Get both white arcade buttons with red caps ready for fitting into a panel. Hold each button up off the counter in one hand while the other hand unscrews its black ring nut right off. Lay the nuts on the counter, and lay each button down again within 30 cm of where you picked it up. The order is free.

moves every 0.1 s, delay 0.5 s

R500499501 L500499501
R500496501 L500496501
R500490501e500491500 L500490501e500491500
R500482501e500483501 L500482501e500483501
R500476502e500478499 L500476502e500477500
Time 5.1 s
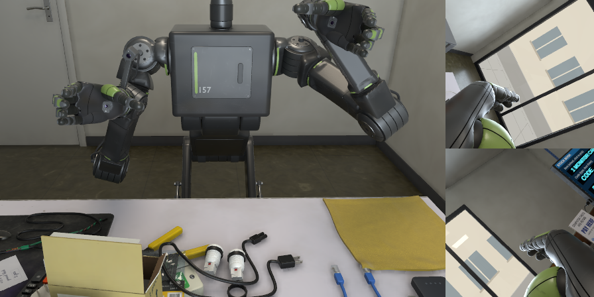C525 R455552405550487414415473454096t515488623i521606624m504606625r487607622l472604602e426628494 L548520411445495417418484555096t515512623i521394624m504394625r487393622l472396602e597580465

R500474501e500478496 L500474502e499477498
R500476501e500479498 L500476501e499478499
R499478501e500479500 L499478501e499479500
R499479501e500480501 L499479501e500480500
R500482501e500481504 L500482502e501483502
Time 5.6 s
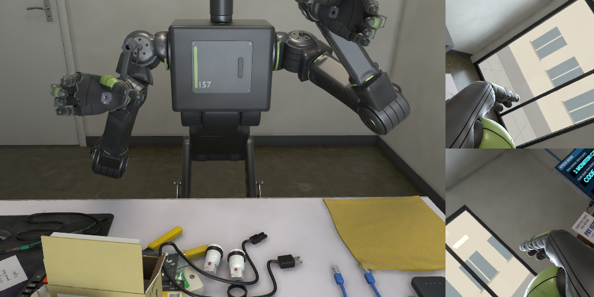C525 R455545405550487414415473454096t515488623i521606624m504606625r487607622l472604602e426621493 L548513411445495417418484555096t515512623i521394624m504394625r487393622l472396602e596573465

R500490501e500488506 L500490502e502490503
hold
hold
hold
hold
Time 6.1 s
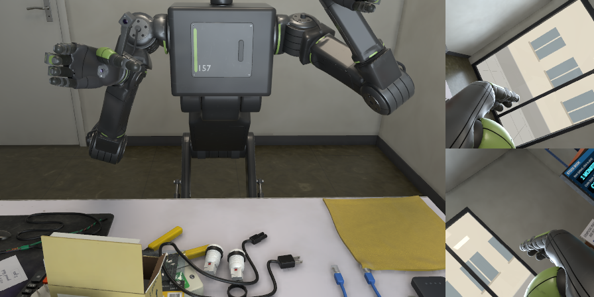C525 R455534405550487414415473454096t515488623i521606624m504606625r487607622l472604602e426610493 L548502411445495417418484555096t515512623i521394624m504394625r487393622l472396602e596562465

hold
Lm500503500
Li498500500m500520498r500513502l500503502
Li496500500m500547483r501546492l502524507
Li495500500m502554459r502560468l506556494
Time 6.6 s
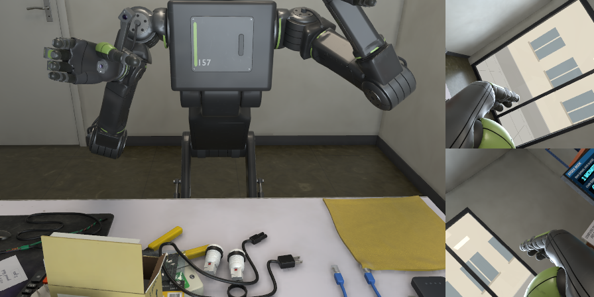C525 R455533405550487414415473454096t515488623i521606624m504606625r487607622l472604602e426609494 L548501411445495417418484555096t515512623i521394624m504394625r487393622l472396602e597561465

Lm503537455r502547450l507559464
Li498500500m502513470r502518457l504535454
Lr501503478l501506469
Lm500500496l500499487
Lr500500498
Lr500500498l500500498
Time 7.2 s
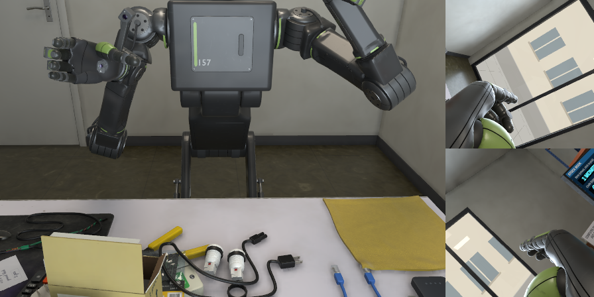C525 R455533405550487414415473454096t515488623i521606624m504606625r487607622l472604602e426609494 L548501411445495417418484555072t515512623i516396624m506454587r489457590l478454594e596561465

Ri501500500r500487501l500497502 Ll500500499
Ri502500500m501500500r500460494l502476507
Ri502500500m502500500r502440468l506444494
Rm502500500r503452451l507441464
Rr502478455l504465454
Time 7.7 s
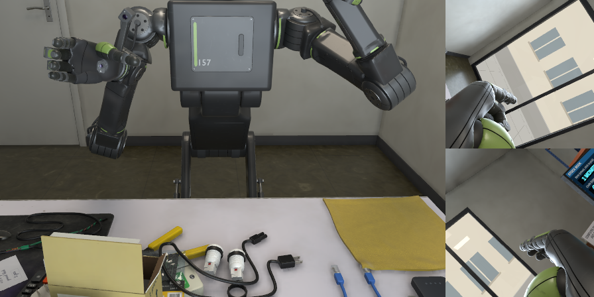C525 R455533405550487414415473454096t515488623i521606624m504606625r487607622l472604602e426609494 L548501411445495417418484555072t515512623i515394624m506456574r490460567l478461560e596561465

Rr501496477l501494469
Rl500501487
Rt500502501i500497501m500498500r500501497 Lt500498501i500502501
Rt500512501i500485501m500488500 L497504501501500500500t500488502i500511502
Rt500511501m500488500r500500499 L494511502503500499500t500488501i500512501
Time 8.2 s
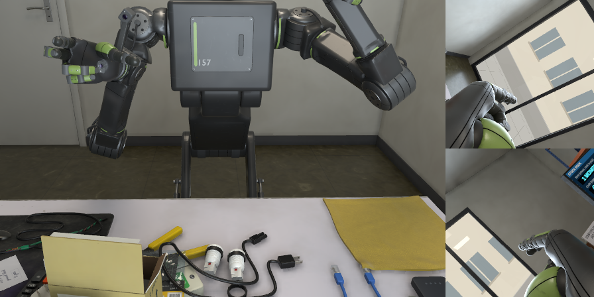C525 R455533405550487414415473454096t515488623i523605624m506606625r490540575l479538573e426609494 L548501411445495417418484555072t515512623i515394624m506456574r490460566l478461560e596561465

Rt500513500i501490500m500488500 L489521503505499498500t500488501i500510500
Rt500512500i501490500m500488500 L483531504507499497500t500493500i500506499
Rt500513500i500489500m500488500 L479539505509499496500i500509499e491512499
Rt500513500i500490500m500488500 L478544505510499495500t500497498i500511500e490512500
Rt500503500i500500499m500499500 L477545505511499495500t500491500i500511500e487513499
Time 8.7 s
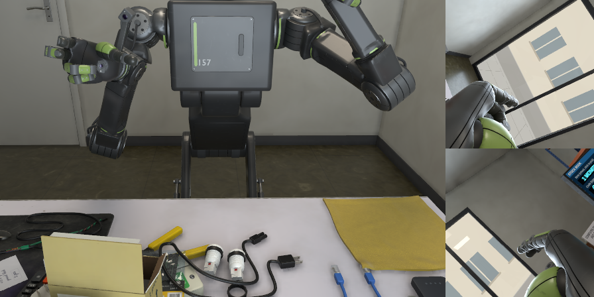C525 R455533405550487414415473454081t515498624i523592626m506596625r490540566l479539560e426609494 L547504411445497417418483555058t515504624i515405627m506456574r490460566l478461560e596562465

Rt501514498i499494499m500494498r500500498l500501498 L477545504511498496500t500489500i500505500e485514499
Rt500503500i500496500m500495500r500500501l500501500 L477545504511498496500t500489500i500504500e484515499
Rr500500501 L477545504511499496500t500495500i500508499r500500499l501500499e484515500
Rt500507499i500496500m500497500r500501500l501500500 L476544505510499495500t500502500i500501500r499500500l501500500e500491496
Rt500499500i500499500m500499500r500501500l501500500 L477543504510499495500t500494499i500506499r500500499e512467491
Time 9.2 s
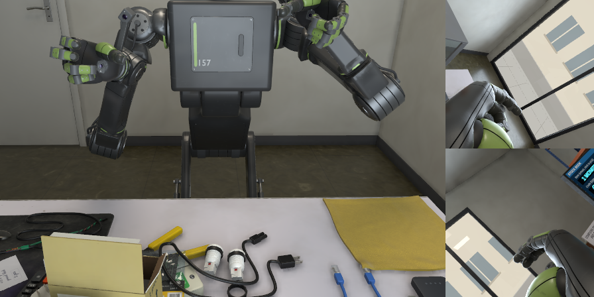C525 R455533405550487414415473454050t515515624i524579625m506580625r490540566l479539560e426609494 L536527413447516417415481550039t515493625i515420626m506456574r490460566l478461560e590569465

Rr500500501 L481543503511499496500t500498499i500497500r500500501e508466490
Ri500502500r500499500 L481544504511499496500t500498500e496476490
Ri500501500 L478545504511499496500e486487490
L477545504512499495500e479499492
L477545504512499495500e475509495
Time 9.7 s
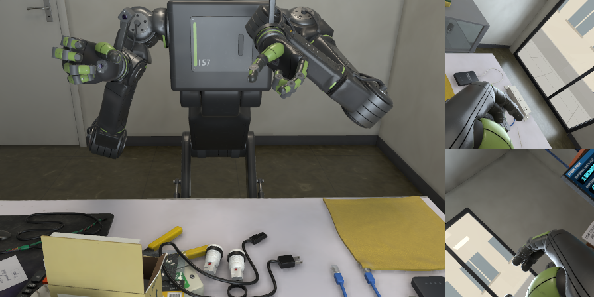C525 R455533405550487414415473454036t516523624i524574625m506575625r490541566l479539559e426608494 L522552415452536420412479543027t515484625i515427625m506456574r490460566l479461560e587567463

L477545504511499496500e474514497
L478544504510499496500
L480539504509499496500
L484531503508499497500
L490521502506499498500
